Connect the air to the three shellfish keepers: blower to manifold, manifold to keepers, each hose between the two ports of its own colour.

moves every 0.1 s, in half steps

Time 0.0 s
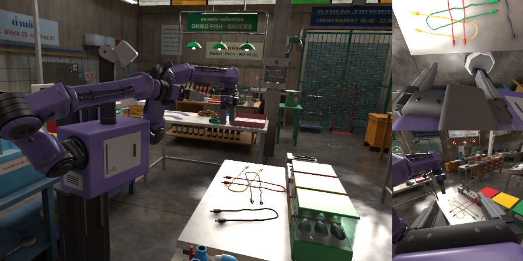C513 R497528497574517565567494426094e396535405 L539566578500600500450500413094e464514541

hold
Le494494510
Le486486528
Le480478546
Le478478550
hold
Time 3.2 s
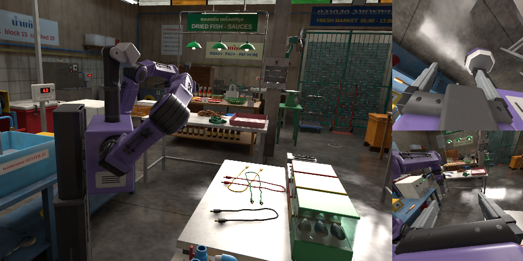C513 R487528575503517598600495498094e481534435 L457566660500600500529500404094e427511582

B500500592
B500500591
B500500591
B500500589
B500500586
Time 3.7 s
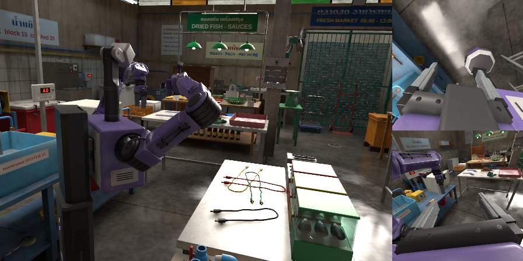C513 R467528598472517595596495529094e505534464 L411566670500600500557500418094e407511586

B500500582
B500500579
B500500575
B500500571
B500500566
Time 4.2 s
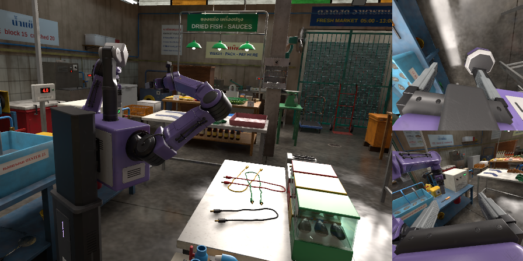C513 R445528612448517584584495553094e518534494 L373566667500600500577500436094e390511585

L502498500 B500500561
R502498498 B500500555
B500500549
L502500500 B500500543
R502500500 B500500536
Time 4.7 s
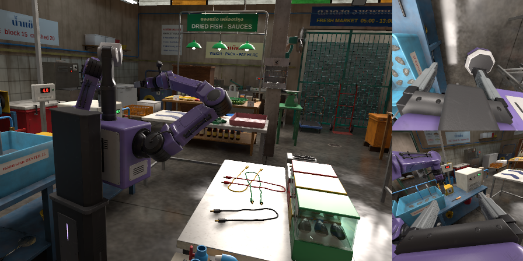C513 R429528618434517573574494567094e521534516 L348566660500600500587500450094e379511582

B500500529
L502500500 B500500522
B500500515
R502500498 L504500500 B500500508
B502500502
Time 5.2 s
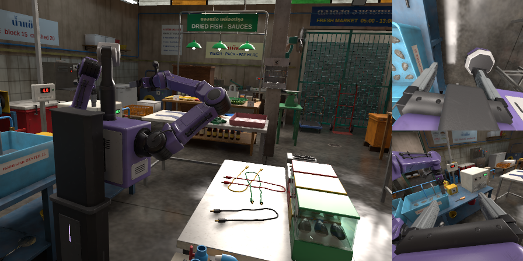C513 R423528620430517569570494572094e522534525 L340566656500600500590500456094e375511580

B508500500
B516500499
B525500500
B534500500
B542500500
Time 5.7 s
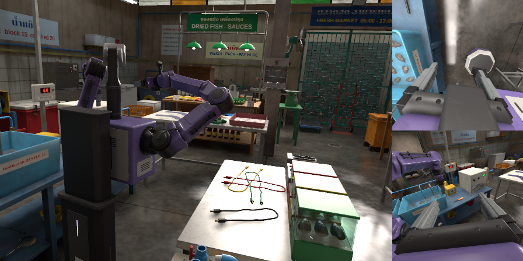C513 R428528629430517569570494572094e526535533 L345566666500600500590500456094e379511588

B549500499
B555500499
B561500500
B566500500
B570500500
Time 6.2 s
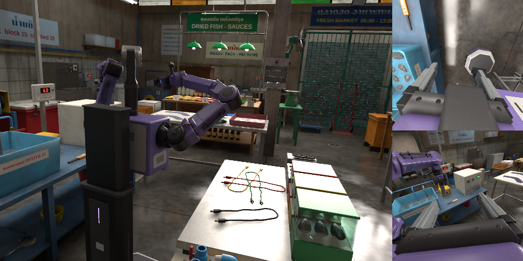C513 R441528656430517569570494571094e538535558 L358566693500600500590500456094e391511613

B573500500
B575500500
B577500500
B577500499
B577500499
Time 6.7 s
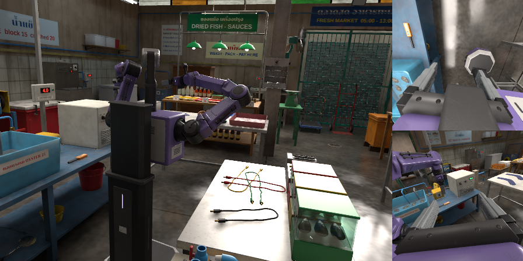C513 R459528690430517569570495571094e555535592 L376566727500600500590500456094e408511647

B575500499
B572500500
B568500500
B564500500
B559500500
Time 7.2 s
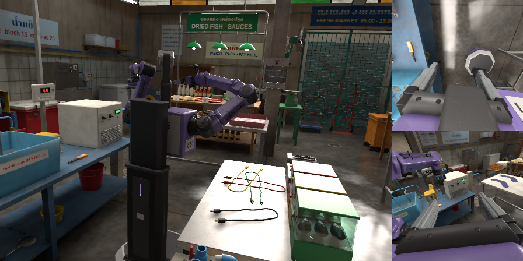C513 R474528722430517570570495571094e571535623 L391566759500600500590500455094e424511679

B552500500
B545500500
R498498496 B538500500
B530500500
B522500500
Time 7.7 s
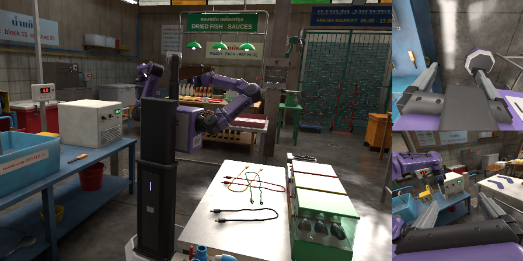C513 R483528740430517569570495571094e581535643 L400567777500600500590500455094e434511699

B513500500
B505500499
B500500495
B499500488
B500500479
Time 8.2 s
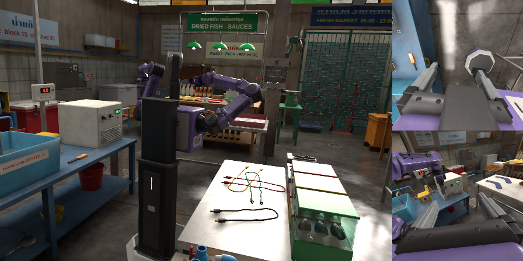C513 R485528740432517571571494570094e582535644 L403566779500600500589500454094e436511702

L504500502 B500500470
B500500462
R504500498 B500500455
B500500448
L502498500 B500500442
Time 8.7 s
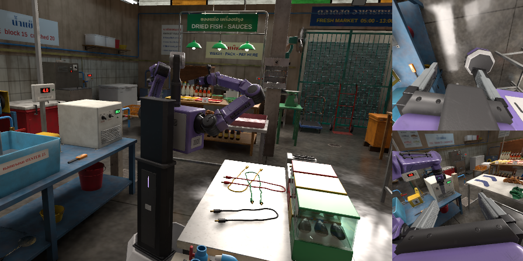C513 R500528736443517580581494559094e581535628 L424566787500600500581500441094e444511705

R502500500 B500500435
B500500430
B500500424
B500500421
L500500498 B500500417
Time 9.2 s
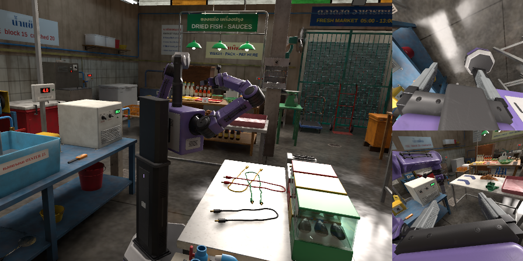C513 R522528724465517592593495536094e573535600 L462566792500600500563500422094e459511708

B500500414
B500500411
B500500410
R500500498 B500500409
B500500409
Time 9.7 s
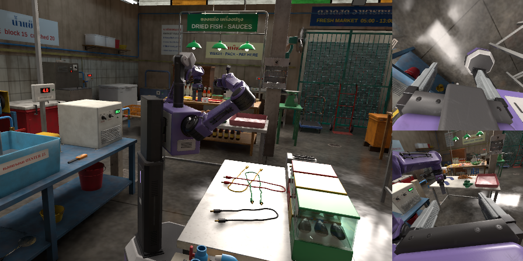C513 R543528702495517598600495506094e554535569 L507566786500600500536500407094e479511707

B500500410
B500500412
B500500414
B500500417
B500500421
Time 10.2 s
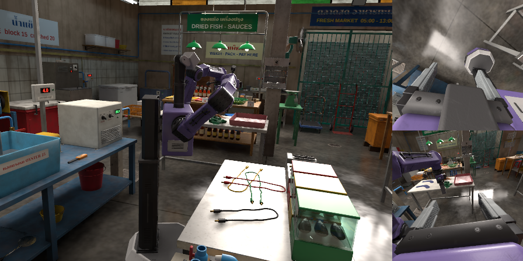C513 R556528676525517595597495476094e526535545 L547566766500600500507500400094e496511699

B500500426
B500500432
B500500438
B500500444
B500500450
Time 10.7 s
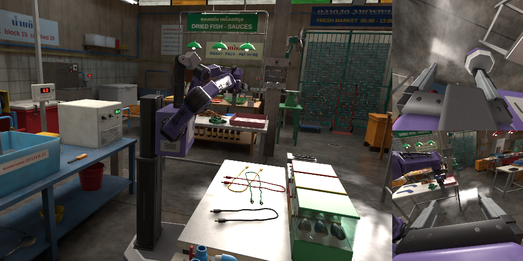C513 R561528654545517587589495455094e501535533 L572566745500600500484500401094e508511690

R500500502 L498500502 B500500458
B500500466
B500500474
B500500481
R500498502 L500500502 B500500490
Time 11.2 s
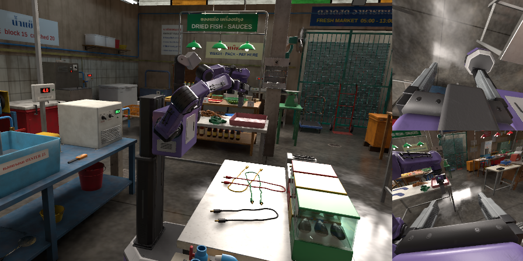C513 R561528644554517582584495446094e488535529 L581566733500600500474500403094e512511685

R500500502 L498500502
hold
hold
hold
hold
hold
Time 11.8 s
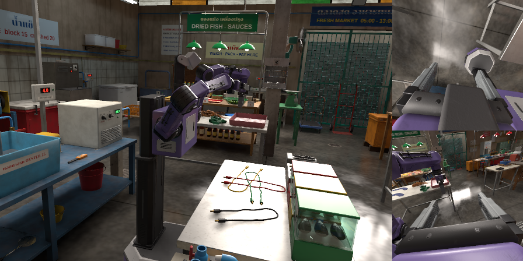C513 R561528645554517582584495446094e487535529 L581566733500600500474500403094e513511684

R500510486496510504500
R500518472490520508500
R500526456488530510500
R498530446490534510496e426470505
R498534436494540506500e420476503
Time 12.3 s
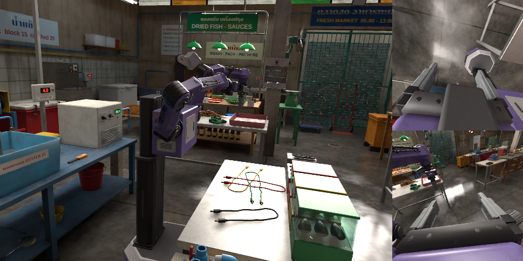C513 R561532638564524573575495435090e479531530 L581566734500600500474500403094e513511685

R500538430498544502494e422484501
R501538426500548500500e428490499
R501538424500550500500e444500496
R499538422500552502500e460506492
R499540420498552504497e474510490
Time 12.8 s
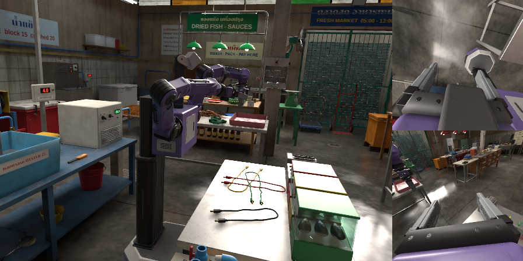C513 R561540624584525549551495414085e466529529 L581566733500600500474500403094e513511685

R499542420498552506500e484510490
R497542420498552508500e490508492
R495542420498552510500e496506496
R495542420498552510496e500504498
R493542420498552510500e504502500
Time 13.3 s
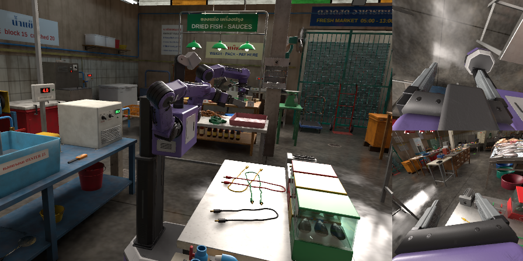C513 R560548608594530518520496402081e464531527 L581566733500600500474500403094e513511685

R493544420500552510500e508498502
R491544420500552510500e512496502
R491544420500552510496e516494504
R489544420500552510500e518494504
R489544420502552510500e520494506
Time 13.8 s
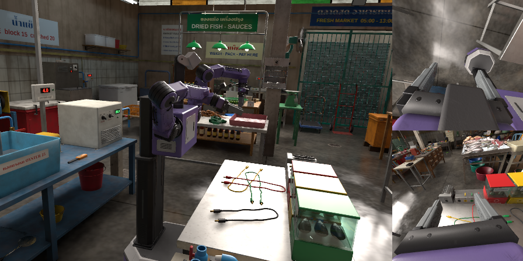C513 R559556593592535486486497401077e466531528 L581566733500600500474500403094e513511685

R487544420502552510500e524494506
R487544422502552510497e526494506
R487544422502552510500e530494506
R487546422504552508500e530496506
R485546422504552508500e530498502
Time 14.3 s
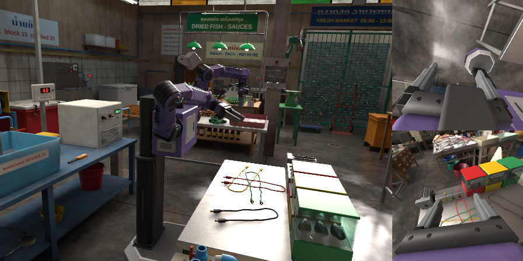C513 R556564577581541457454497411074e470531528 L581566733500600500474500403094e513511685

R485546424506550508496e532502502
R483544424506550508500e532506502
R483544424506550508500e530506500
R483544426506552508500e526502504
R483544426506552508497
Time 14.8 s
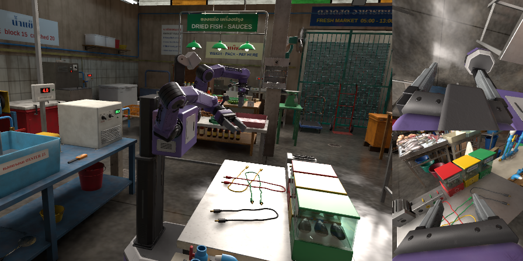C513 R553573563560546435427498431067e476532528 L581566733500600500474500403094e513511684

R483544428506552506500
R481544428508550504500
R480542430510550504500
R480542430512550506496
R480542432514550506500
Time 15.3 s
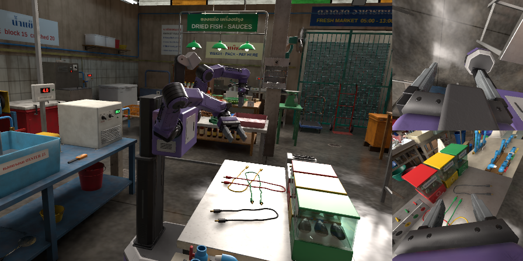C513 R550580550537552423410498456063e478532529 L581566733500600500474500403094e513511685

R480544434518548506500
R480544436520548506500
R480544438522548504497
R480542438522548502500
R482542438522548502500
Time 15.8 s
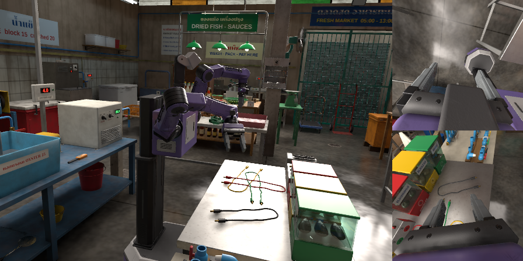C513 R546589536507564424400499490060e480536526 L581566733500600500474500403094e513511685

R482542440522548500500
R484542440522548500497
R482542442522548498500
R484542442520548496500
R484542442520548494500
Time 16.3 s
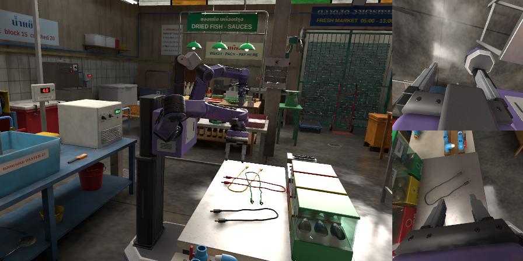C513 R543598525484575436403499522057e479543521 L581566733500600500474500403094e513511685

R486542442520548492496
R486542442520548490500
R486542442520548490500
R486542444518548490500
R488542444518548488497
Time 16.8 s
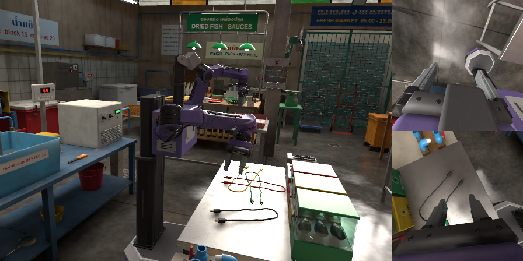C513 R541605514472583452413499550053e476551516 L581566733500600500474500403094e513511685

R490540444516548486500
R490540444516548486500
R490540442514548486500
R490542442512548486496
R490542440508548488500
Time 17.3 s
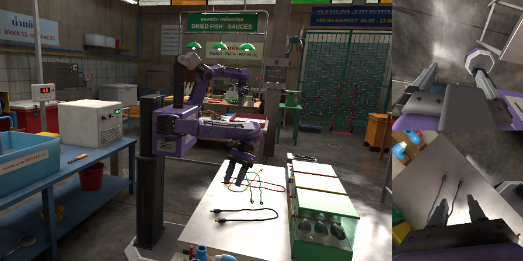C513 R539614502467590473436499577046e473559512 L581566733500600500474500403094e513511685

R490542440506548490500
R490542438502548496500
R488542438498546502500
R486542438492542514500
R484542442488536526500
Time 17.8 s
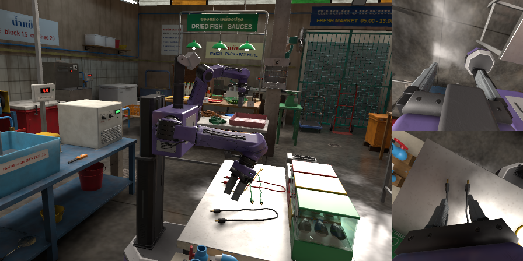C513 R536622490460590485463499593046e475564512 L581566733500600500474500403094e513511685

R484540446486532536500
R484540448486528540500
R486540452490524536500
R488538456492520530500
R492528470
